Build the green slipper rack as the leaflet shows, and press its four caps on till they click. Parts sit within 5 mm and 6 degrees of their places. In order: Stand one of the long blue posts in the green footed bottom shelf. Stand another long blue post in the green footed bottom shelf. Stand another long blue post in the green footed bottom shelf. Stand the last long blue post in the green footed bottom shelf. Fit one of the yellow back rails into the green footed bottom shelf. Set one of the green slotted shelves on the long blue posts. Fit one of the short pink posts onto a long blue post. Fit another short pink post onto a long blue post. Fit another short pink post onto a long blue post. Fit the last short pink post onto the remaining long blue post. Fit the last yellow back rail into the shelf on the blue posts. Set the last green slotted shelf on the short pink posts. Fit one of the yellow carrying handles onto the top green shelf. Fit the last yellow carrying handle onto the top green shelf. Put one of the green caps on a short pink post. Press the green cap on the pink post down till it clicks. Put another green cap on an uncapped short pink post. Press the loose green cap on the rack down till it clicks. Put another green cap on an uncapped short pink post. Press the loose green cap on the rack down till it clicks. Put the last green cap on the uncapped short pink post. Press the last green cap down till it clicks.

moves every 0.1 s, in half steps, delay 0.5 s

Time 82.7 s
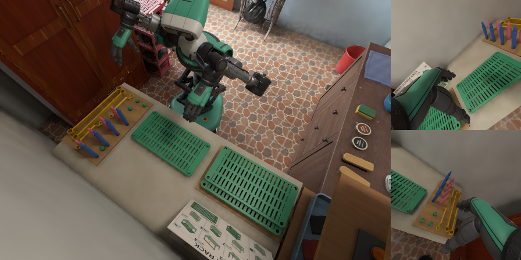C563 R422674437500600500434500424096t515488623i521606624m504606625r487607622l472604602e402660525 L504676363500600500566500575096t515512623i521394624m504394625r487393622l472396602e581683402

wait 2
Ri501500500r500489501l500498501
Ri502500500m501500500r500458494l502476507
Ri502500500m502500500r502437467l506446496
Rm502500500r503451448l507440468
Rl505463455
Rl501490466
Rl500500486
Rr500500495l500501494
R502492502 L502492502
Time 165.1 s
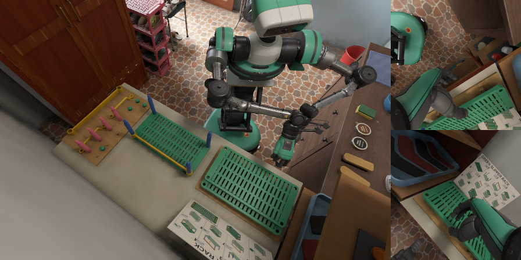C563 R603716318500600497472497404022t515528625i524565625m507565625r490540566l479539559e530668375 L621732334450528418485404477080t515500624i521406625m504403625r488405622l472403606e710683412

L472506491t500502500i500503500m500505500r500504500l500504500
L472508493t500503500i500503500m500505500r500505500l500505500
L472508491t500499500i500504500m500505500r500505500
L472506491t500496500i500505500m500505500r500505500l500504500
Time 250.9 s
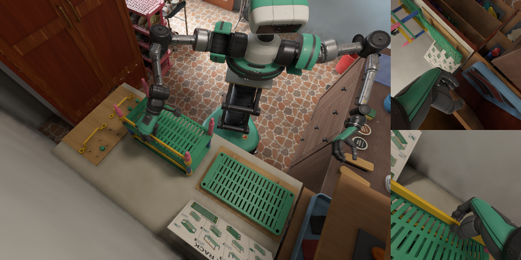C563 R458697338497600499441497419004t515536624i524554625m506555625r490543556l478542551e464653444 L674706315514519403594467507033t515477625i521429625m504429625r488428622l473426609e713655438

R500498500
hold
Rt500504499i499498499m500498499
Rt500501500i500499500m500499500
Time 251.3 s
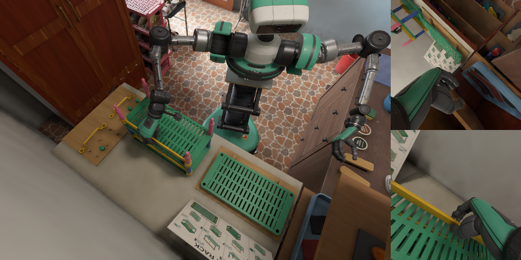C563 R457703338497600499441497419004t515536624i524554625m506555625r490543556l478542551e463655444 L674706315514519403594467507033t515477625i521429625m504429625r488428622l473426609e713655438

Rt500499500i500501500m500501500
Rt500498500i500502500m500502500
Rt500498500i500502500m500503500
R500500500t500497500i500503500m500503500
Rt500494500i500508500m500508500r500498503l500499503
Rt500496500i500508500r500499503
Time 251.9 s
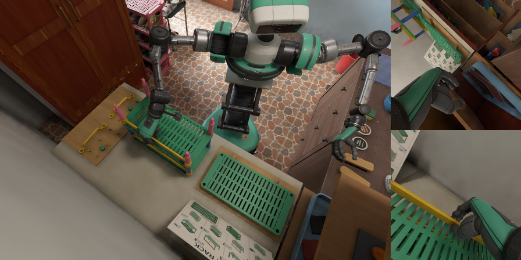C563 R457703338497600499441497419006t515535624i524555626m506556626r490543556l478542551e463655444 L674706315514519403594467507033t515477625i521429625m504429625r488428622l473426609e713655438

Rr500498506l501498506
Rr500499504l500499504
Rl500500503
Rr500500502l500500502
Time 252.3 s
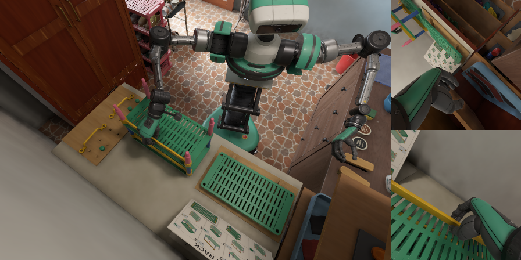C563 R458703338497600499441497419012t515532624i524558625m506559626r490543556l478542551e463655444 L674706315514519403594467507033t515477625i521429625m504429625r488428622l473426609e713655438

R500492500r500500502
R500480500r500500502
R498458502r500500502l501500501e504482500
R496438504
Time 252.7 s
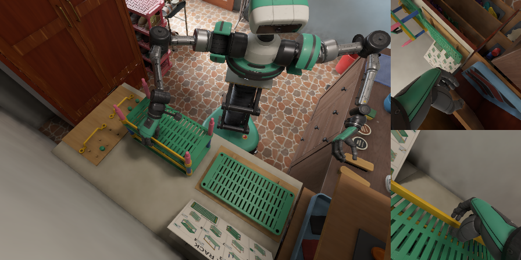C563 R457703338497600499441497419022t515528624i524565625m506565626r490541562l478540557e463655444 L674706315514519403594467507033t515477625i521429625m504429625r488428622l473426609e713655438

R474424513
R439424530r500499501l500499501
R409426546
R395428551
R391426553
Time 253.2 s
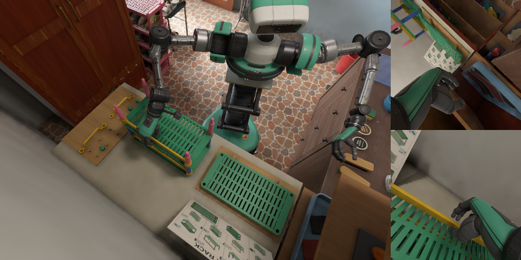C563 R457700338497600499441497419022t515528624i524565625m506565626r490541565l478540558e464653444 L674706315514519403594467507033t515477625i521429625m504429625r488428622l473426609e713655438

R391424553e502488512
R393426553e504482502
R395426553e508474492
R405442547
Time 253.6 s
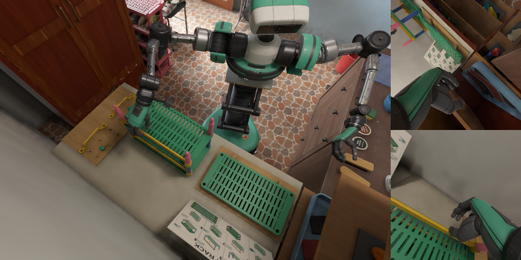C563 R447685343497600499441497419022t515528624i524565625m506565626r490540566l478539560e463652448 L675706315514519403594467507033t515477625i521429625m504429625r488428622l473426609e713655438

R425466536
R451496523
R478514509
R492518504
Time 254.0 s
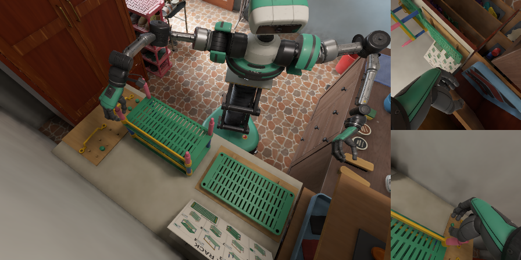C563 R425670353498600499441498419022t515528624i524565625m506565626r490540566l478539560e463650451 L674706315514519403594467507033t515477625i521429625m504429625r488428622l473426609e713655438

hold
hold
R502500500
hold
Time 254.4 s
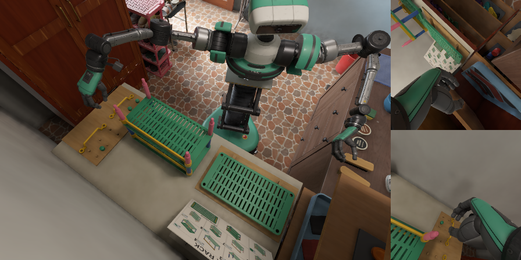C563 R410662361498600499441498419022t515528624i524565625m506565626r490540566l478539560e464647448 L674706315514519403594467507033t515477625i521429625m504429625r488428622l473426609e713655438

hold
hold
L498498496
L496498490496498498500
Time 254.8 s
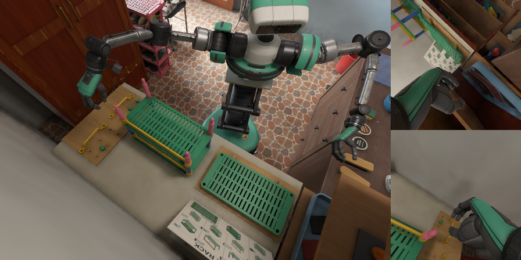C563 R409664362498600499441498419022t515528624i524565625m506565626r490540566l478539560e464649449 L674706315514519403594467507033t515477625i521429625m504429625r488428622l473426609e713655438

L493498478492498494500
L487498466488496490500
L481498455488494486500
L477500449489492480500e501526448
L471506445491492476500e500536440
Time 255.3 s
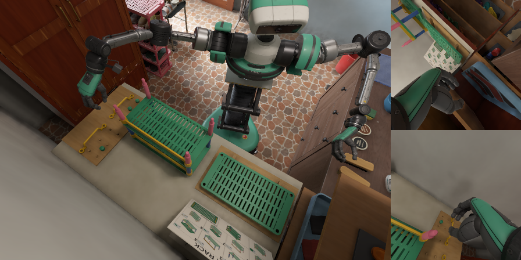C563 R409665362498600499441498419022t515528624i524565625m506565626r490540566l478539560e464649449 L674706315514519403594467507033t515477625i521429625m504429625r488428622l473426609e713655438

L461512445493494470500e496544432
L451518447497496464500e490544424
L439528452505498460500
L425536460513502456500
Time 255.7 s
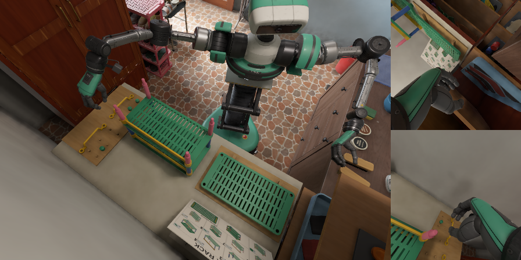C563 R409665362498600499441498419022t515528624i524565625m506565626r490540566l478539560e464649449 L672705309518512402591461512033t515477625i521429625m504429625r488428622l473426609e714659432

L413542472521510451500
L398546485527520447500
L388546501531530447500
L380546517535540447500
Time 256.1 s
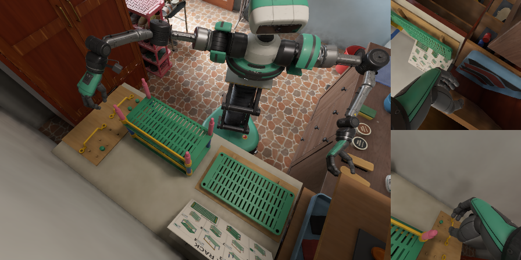C563 R409664362497600499441498419022t515528624i524565625m506565626r490540566l478539560e464649449 L665707298524502403581445519033t515477625i521429625m504429625r488428622l473426609e713667418

L375542531537548449500
R500500500 L375538543537554451500
L381530553537560455500e434522436
L390522561535562461500e435520446
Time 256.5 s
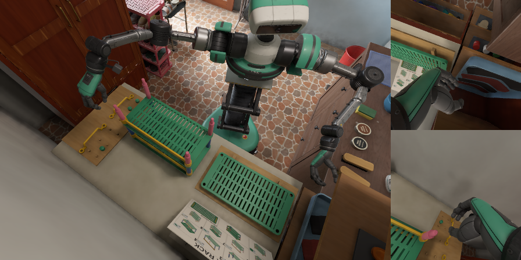C563 R409665362497600499441498419022t515528624i524565625m506565626r490540566l478539560e464649449 L648715291519507402559420506033t515477625i521429625m504429625r488428622l473426609e706676401

L402518563531560467500e439516454
L416510560527554473500e445510461
L433508554523548477500e453508469
L449502543518538482500e463506477
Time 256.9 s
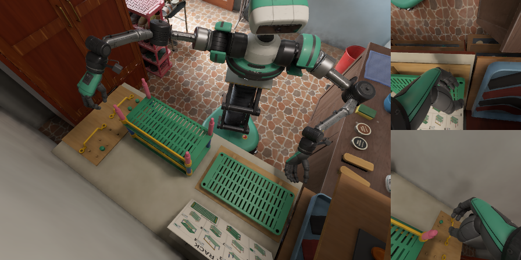C563 R409665362497600499441498419022t515528624i524565625m506565626r490540566l478539560e464649449 L622725297495529404524407471033t515477625i521429625m504429625r488428622l473426609e694682385

L467500531512526490500
L482500518506514494500
L494500508502506498500
hold
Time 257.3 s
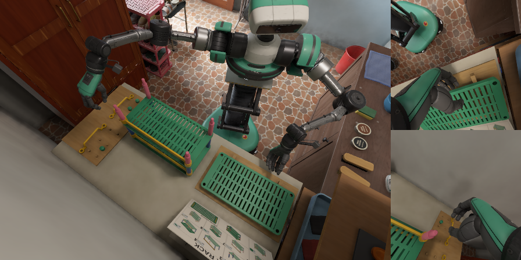C563 R409665362498600499441498419022t515528624i524565625m506565626r490540566l478539560e464649449 L601730310468553421484415449033t515477625i521429625m504429625r488428622l473426609e682685375

hold
hold
L498508496
L494518492t500501500m500499500r500499500
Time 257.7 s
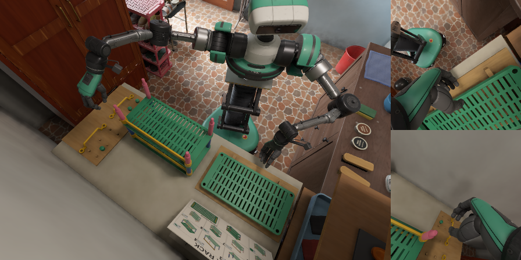C563 R409665362498600499441498419022t515528624i524565625m506565626r490540566l478539560e464649449 L593731317459563434467422447033t515477625i521429625m504429625r488428622l473426609e676686372

L490534484
L489542478
L487540480
L490528486
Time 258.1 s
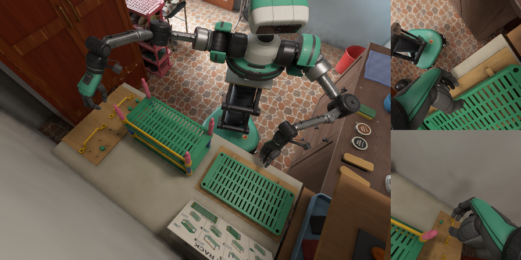C563 R409665362498600499441498419022t515528624i524565625m506565626r490540566l478539560e464649449 L592731318458563435466422447033t515477625i521429625m504429625r488428622l473426609e676686372

L494514494
hold
hold
hold
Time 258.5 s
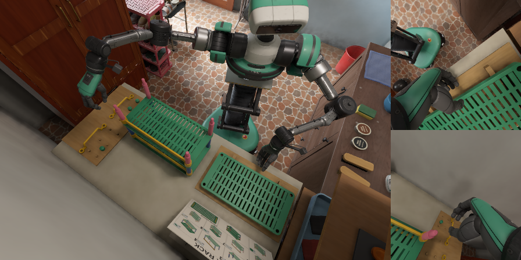C563 R409665362498600499441498419022t515528624i524565625m506565626r490540566l478539560e464649449 L590738314458563435466422447035t515478625i521429625m504428625r488427622l473426609e674688371

hold
L496504492m500501500r500501500
L488510482t500499500i500501500m500502500r500502500l500501500
L483516474t501495499m500501500
L479518469t500499500
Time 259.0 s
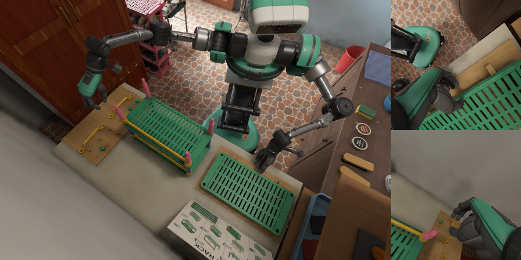C563 R409665362498600499441498419022t515528624i524565625m506565626r490540566l478539560e464649449 L589740313458563434466422447035t515478625i521429625m504428625r488427622l473426609e671690370

L479512467496502502500
L479506469494502504500t500501500i500501500m500501500r500501500l500501500
L485502476488500508500t500496499
L488502482484500512500t501489498i500504499m500501500r500502500l500502500
L494502488484500512500t502480495i500509498m500503499l500501500
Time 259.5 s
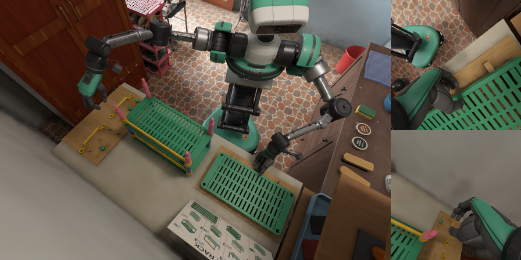C563 R409665362498600499441498419022t515528624i524565625m506565626r490540566l478539560e464649449 L587742310458563435466422447032t515477624i521429625m504429625r488429622l473427609e668690369

L496502492486500510500t503473490i500515496m500506498r500504500
L500502498t504466483i500518494m500508497r500505500l500502500
L500504502t504472487i499515495m500506498l500503500
Lt503475489m500505499r500505499
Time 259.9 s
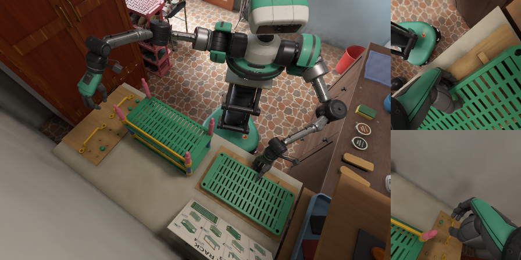C563 R409665362498600499441498419022t515528624i524565625m506565626r490540566l478539560e464649449 L583744304456560433468420450029t515476624i521430625m504432625r488430622l473427609e664691368

Lt502480492i499512497m500503500
Lt502485495i500508498m500501500
Lt502482494i500510498m500501500l501503500
L502504500t505467482i500519493m500506497r501506498l501504500
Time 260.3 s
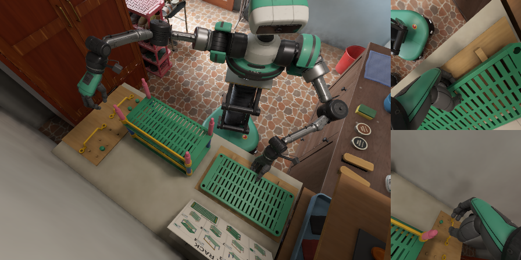C563 R409665362498600499441498419022t515528624i524565625m506565626r490540566l478539560e464649449 L582743302453550427473413458012t516464622i521437624m504437623r488434622l472427609e667693369

L502504500502500500500t507457472i500525489m501510495r501507498
L502502502498500502500l500504499
L502500502496500504500t508457472i501526489m501510496l500505499
L502496502490498508500r500507498
L502490502484500512500i502527489l501505500
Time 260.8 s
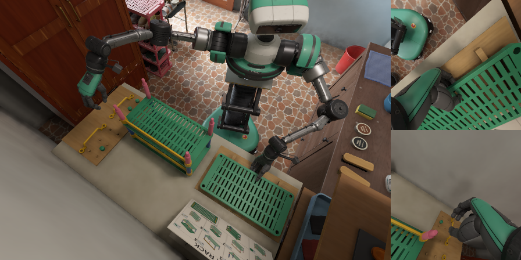C563 R409665362498600499441498419022t515528624i524565625m506565626r490540566l478539560e464649449 L582743302453549427473413459012t515465622i520437624m504438624r487436622l472428609e667693370

L502486504478500515500i498526489r500507498l500505500
L504484504476500517500
L502484504473500519500t506462474i497523489m499504498r501506498l500506500
L502480502471500519500t506460473i497525489m500507498
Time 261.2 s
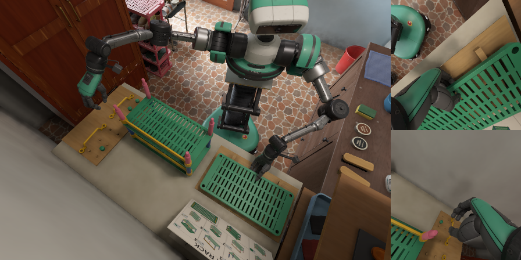C563 R409665362498600499441498419022t515528624i524565625m506565626r490540566l478539560e464649449 L582743302452545425475411463007t515462621i520438624m505441623r488437622l472429609e668693370

L502474504469500519500m500508498l501506499
L504468506469500519500t507461473m500510497l501506499
L504460510469500521500t507460472i500524488m500512495
L506456512469502521500
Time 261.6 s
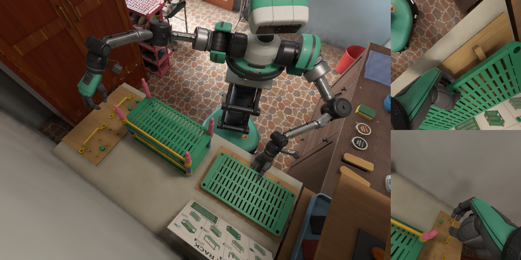C563 R409665361498600499441498419022t515528624i524565625m506565626r490540566l478539560e464649449 L582740302448525419486403479000t517458621i523442623m505444622r487441621l473431609e674695374

L506456512471502519500t508458470i500525488m501513495
L504460510474500517500
L502470508480500513500
L502480504486500510500
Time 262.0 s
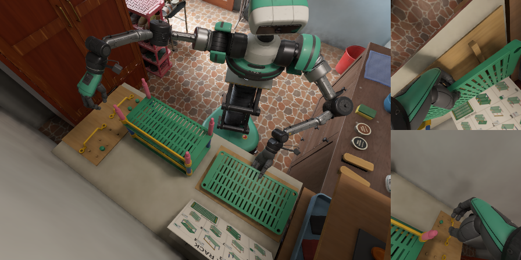C563 R409665361498600499441498419022t515528624i524565625m506565626r490540566l478539560e464649449 L583734302446501416499400500000t515457621i519444623m504443623r488443620l473436609e680698379

L502488502
hold
Lt508457469m502513494r500500501l500501500
L500496500496500504500
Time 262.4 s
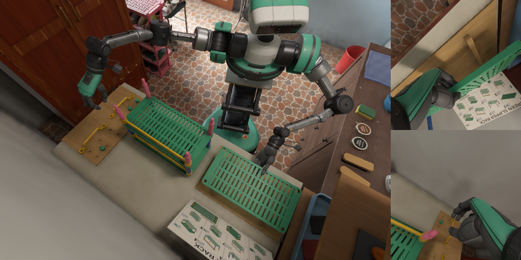C563 R409665361498600499441498419022t515528624i524565625m506565626r490540566l478539560e464649449 L584726305447479418511402517000t515458622i520445624m503443623r488444620l473438608e685701384

hold
Lr500503499l500501500
hold
hold
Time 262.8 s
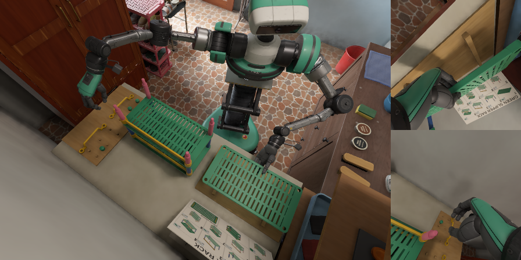C563 R409665361498600499441498419022t515528624i524565625m506565626r490540566l478539560e464649449 L584724305447475419513403521000t516458622i520445624m503444624r488444620l473438608e686702385

hold
hold
L500494502
hold
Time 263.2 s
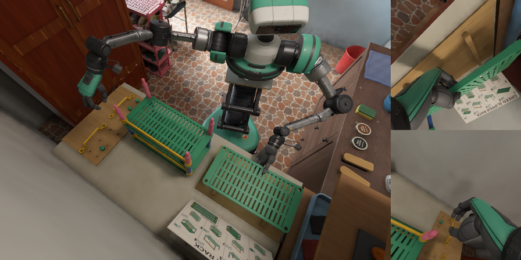C563 R409665361498600499441498419022t515528624i524565625m506565626r490540566l478539560e464649449 L584724305448474419514403522000t516458622i520445624m505443624r488444621l473439608e686702385

hold
hold
L500486500
L500470500
L500444500
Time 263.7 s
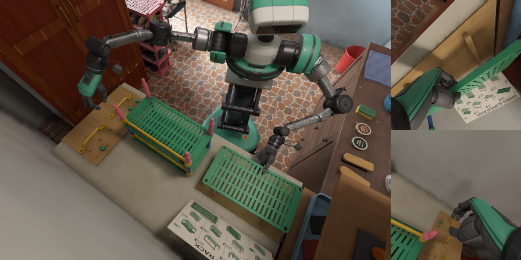C563 R409665361498600499441498419022t515528624i524565625m506565626r490540566l478539560e464649449 L584724305448474419514403522000t516458622i520445624m505443624r488444620l473439609e686702385

L500420500t507457469i499524487m500514493r500501500l501501500
L500400500
L500390502
L500388502
L500386500
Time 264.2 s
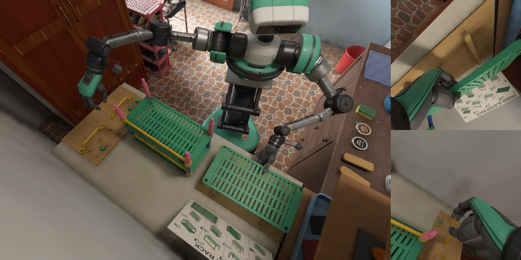C563 R409665361498600499441498419022t515528624i524565625m506565626r490540566l478539560e464649449 L584722305447474419514403522000t516458622i520445624m505443624r488444620l473439609e686701385

L500386500
L500386500
L500388500
L500388500
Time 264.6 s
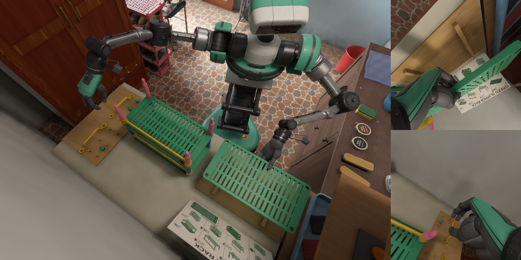C563 R409665361498600499441498419022t515528624i524565625m506565626r490540566l478539560e464649449 L584704305447475419514403521000t516458622i521445623m503444623r488444621l474440609e687694382

L500394500
L498406500
L500432500
L500456500
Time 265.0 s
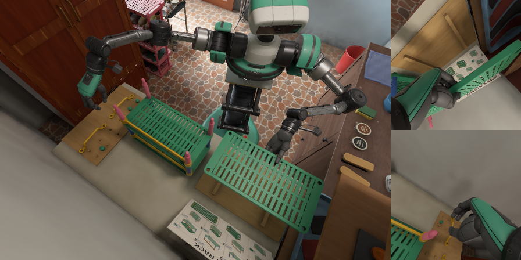C563 R409665361498600499441498419022t515528624i524565625m506565626r490540566l478539560e464649449 L584682305447475419514403521000t516458622i521445623m503444624r488444621l474440609e687685379

L502478500
L502488500
hold
hold
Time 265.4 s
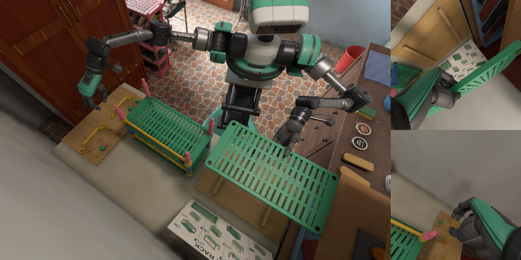C563 R409665361498600499441498419022t515528624i524565625m506565626r490540566l478539560e464649449 L584662305447475419514403521000t516458622i521445623m503444624r488444621l474440609e684678375

B499498500
B496494502
B492488505
L496494506 B487482508
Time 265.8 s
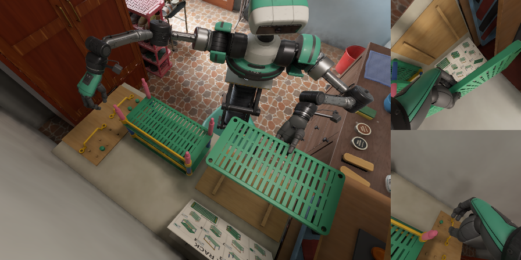C563 R409665361498600499441498419022t515528624i524565625m506565626r490540566l478539560e464649449 L584656305447474419514403521000t516458622i521445623m503444624r488444621l474440609e683676374

B483476510
B479471512
B476466514
B473462516
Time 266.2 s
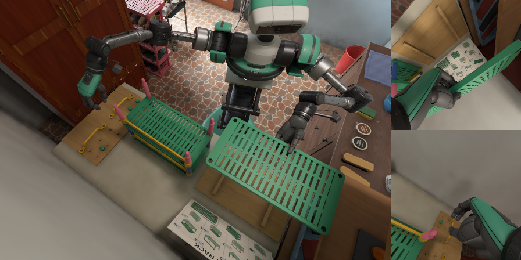C563 R409665361497600499441498419022t515528624i524565625m506565626r490540566l478539560e463649450 L584657305448474419514403521000t516458622i521445623m503444624r488444621l474440609e683676375

Lt506457469m502515492r500501500l499501500 B472459518
B470458518
B470457518
B469456518
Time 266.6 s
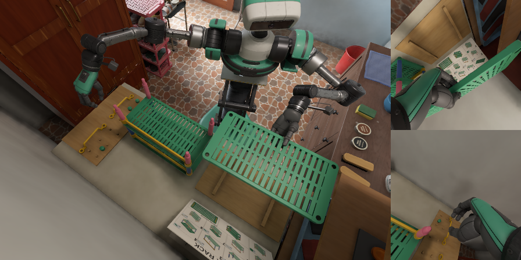C563 R404665365497600499443498418022t515528624i524565625m506565626r490540566l478539560e456649454 L581657314450474417513403522000t516458622i521445623m503444624r488444621l474440609e678676386

Li499523488m498514492l500503500 B470457519
B471459518
B474463516
Li499523488r500502500l501503499 B477466514
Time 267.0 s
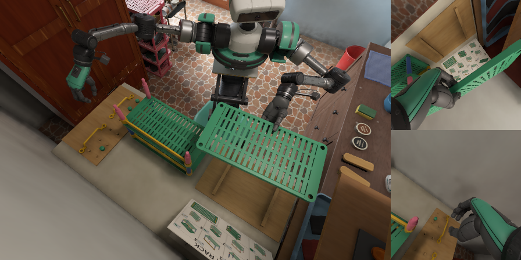C563 R395665371498600499447498415022t515528624i524565625m506565626r490540566l478539560e444649462 L574656328454474415512403523000t516459622i521445623m507443624r488444621l473439609e668676404

B480471512
B483476510
B487482508
Lm497515492r500503499l501502499 B491488505
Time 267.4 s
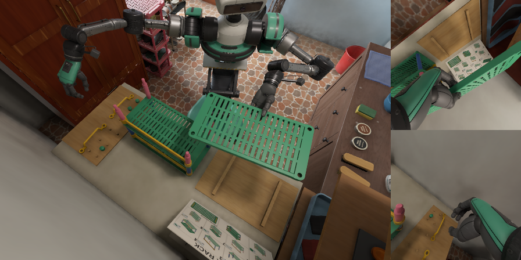C563 R386665377498600499452498412022t515528624i524565625m506565626r490540566l478539560e429649470 L567656343458474413511403523000t516458622i520445623m508443623r488444621l473440609e657676424

hold
hold
hold
Lt507457469l501500500
